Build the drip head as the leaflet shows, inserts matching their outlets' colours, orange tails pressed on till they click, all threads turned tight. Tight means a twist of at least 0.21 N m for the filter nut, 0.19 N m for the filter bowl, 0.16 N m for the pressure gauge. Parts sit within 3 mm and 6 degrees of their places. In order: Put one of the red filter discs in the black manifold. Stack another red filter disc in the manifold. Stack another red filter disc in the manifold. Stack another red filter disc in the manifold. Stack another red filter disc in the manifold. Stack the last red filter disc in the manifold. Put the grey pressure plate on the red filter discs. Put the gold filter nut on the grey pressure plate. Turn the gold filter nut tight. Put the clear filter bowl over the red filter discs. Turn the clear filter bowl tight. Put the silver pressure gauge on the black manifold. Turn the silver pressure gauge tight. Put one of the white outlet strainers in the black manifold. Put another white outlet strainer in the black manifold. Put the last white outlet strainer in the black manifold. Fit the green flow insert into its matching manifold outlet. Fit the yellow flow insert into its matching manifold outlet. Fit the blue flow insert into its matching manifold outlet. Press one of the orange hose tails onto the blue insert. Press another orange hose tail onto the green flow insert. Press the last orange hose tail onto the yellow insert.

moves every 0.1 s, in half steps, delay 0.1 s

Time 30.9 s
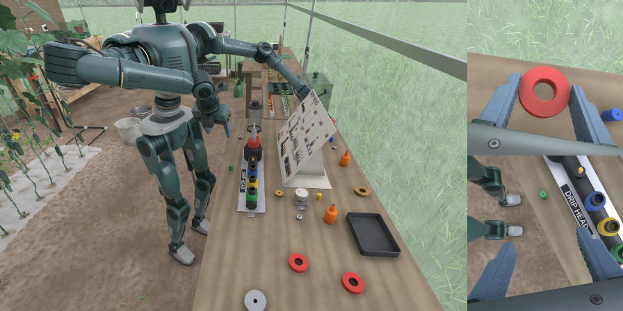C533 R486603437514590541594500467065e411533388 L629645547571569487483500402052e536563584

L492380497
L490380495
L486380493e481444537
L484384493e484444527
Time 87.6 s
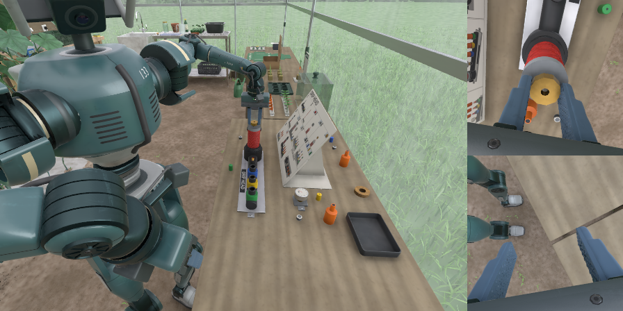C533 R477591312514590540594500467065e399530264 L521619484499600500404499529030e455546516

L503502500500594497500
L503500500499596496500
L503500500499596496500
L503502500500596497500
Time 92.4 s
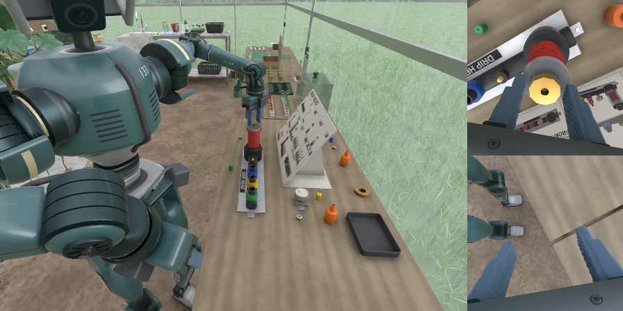C533 R477591312514590540594500467065e399529264 L521619484499600499573501568040e455546516

hold
hold
L501500502502514499500
L501500502502554499500e500502500
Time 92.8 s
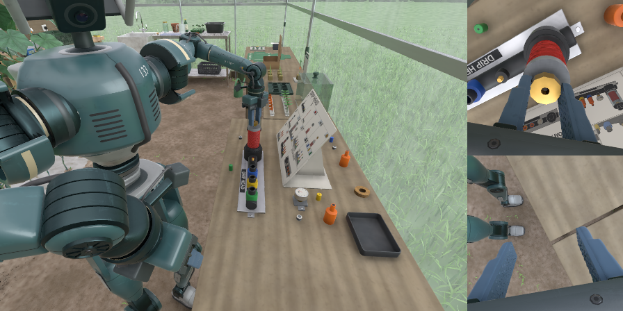C533 R477591312514590540594500467065e399529264 L521619484499600499574501567030e455546516

L501500502500590500500
L501500502500604500500e503500500
L501500502499610498500
L501500502499610498500e500500500
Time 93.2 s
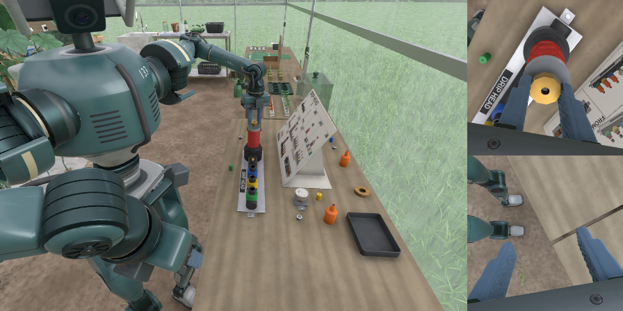C533 R477591312514590540594500467065e399530264 L521619484498600499600502509030e456546516

L501500502499608498500
L501500502499608498500
L501500502499608498500e500500500
L503500503499608498500
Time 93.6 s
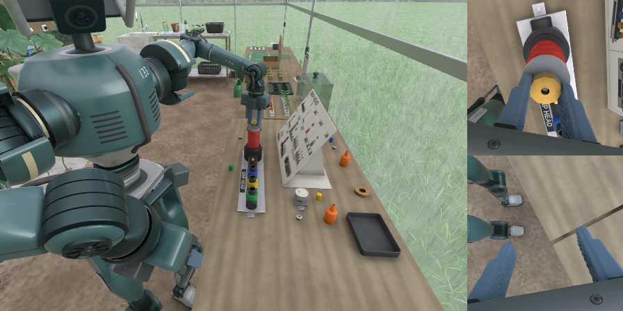C533 R477591312514590540594500467065e399530264 L521619484498600500575502434030e456545516

L503500503499608498500
L504500502499608498500e500500500
L504500502499608498500
L504500502497608497500
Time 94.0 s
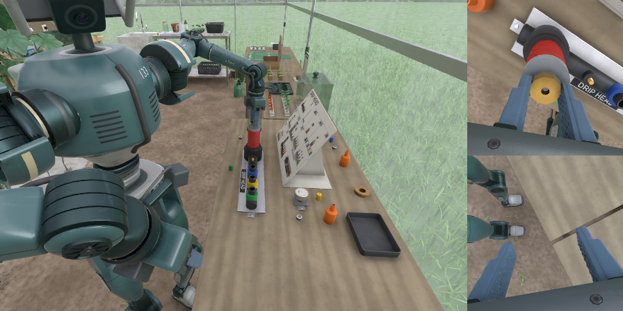C533 R477591312514590541594500467065e399530264 L521619484497600501514501401030e456544516

L503500500499610498500e496500501
L503500500497610500500
L503500500497608500500
L503500500497608500500e497500500
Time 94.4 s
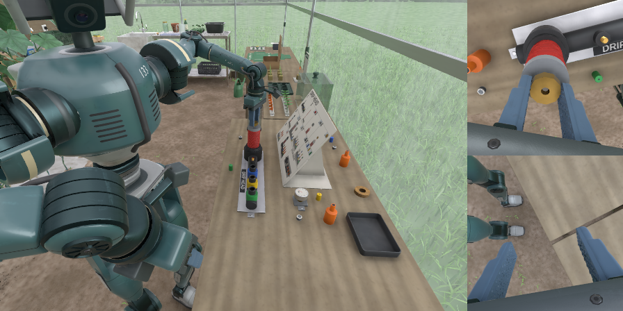C533 R477591312515590540594500467065e399529264 L521619485499600502430500428030e456543516

L503500500497606500500
L503500500497610500500e497500500
L502500499499608498500
L502500499500606500500e500500500
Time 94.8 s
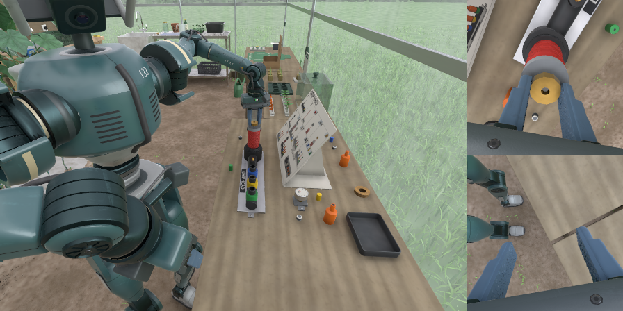C533 R477591312514590540594500467065e399530264 L521619485500600501400500501030e456543516

L502500499498608501500
L502500499497610500500e500500500
L502500499499610498500
L502500499500606500500e500500500
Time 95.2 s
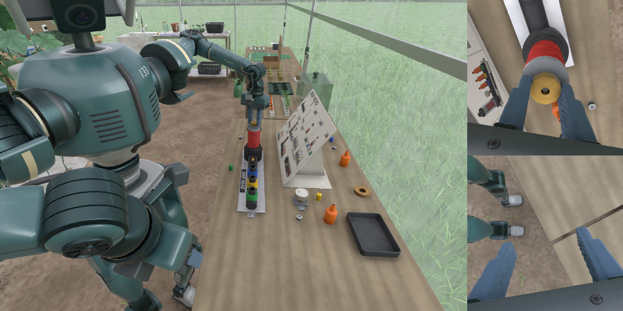C533 R477591312514590540594500467065e399529264 L521619485500600501425500566030e456543516

L502500499500608500500
L502500499499608498500e497500500
L500500500499596498500
L500500500500556500500
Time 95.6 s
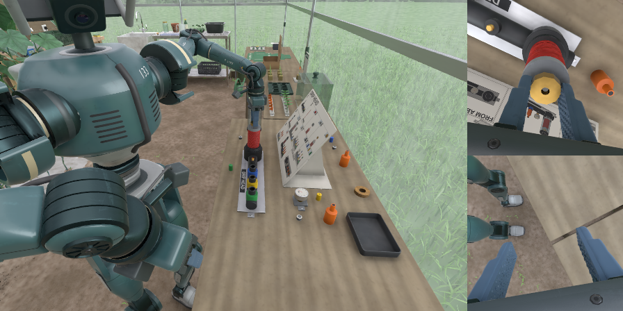C533 R477591312514590540594500467065e399530264 L521619484500600500503500600030e456542516

hold
hold
L500500500498500501511
hold
